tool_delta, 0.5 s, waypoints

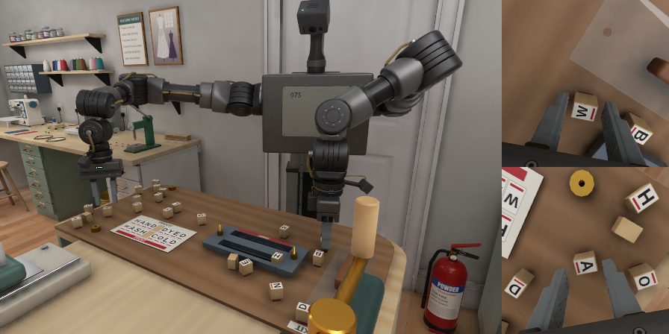R -444 371 858, 2 99 -10, -98 0 -21, 36. L 171 391 650, 0 100 0, -21 0 -98, 36. Base. Camera 433, -1 30 95, 100 2 0

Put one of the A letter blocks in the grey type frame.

R500500500 L500500499500500500484 B500500500
